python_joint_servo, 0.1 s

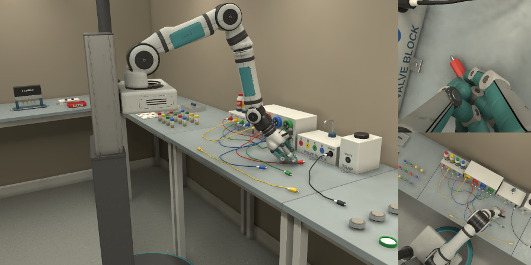R joints 3 60 108 -142 30 -11, 647 -105 15, 55 -33 -77, -66 40 -64, 19, tips 0 29 92, 10 -2 148, -4 -8 130, 7 -13 112, -9 -2 147. Torso joints 767. Base. Camera -125 -1477 578, 25 93 -27, 96 -27 -3
arm.servo_j([0.050, 1.050, 1.881, -2.487, 0.518, -0.194])
arm.gripper.move(0.019)
arm.move_thumb(0.000, 0.029, 0.092)
arm.move_index(0.010, -0.002, 0.148)
arm.move_middle(-0.004, -0.008, 0.130)
arm.move_ring(0.007, -0.013, 0.112)
arm.move_little(-0.009, -0.002, 0.147)
torso.move(0.767)
base.move(0.000, 0.000, 0.000)

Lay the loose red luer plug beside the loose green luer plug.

arm.servo_j([0.051, 1.050, 1.882, -2.487, 0.518, -0.193])
arm.gripper.move(0.023)
arm.move_thumb(0.000, 0.027, 0.097)
arm.move_index(0.013, -0.003, 0.148)
arm.move_middle(-0.009, -0.012, 0.124)
arm.move_ring(0.011, -0.014, 0.106)
arm.move_little(-0.012, -0.003, 0.147)
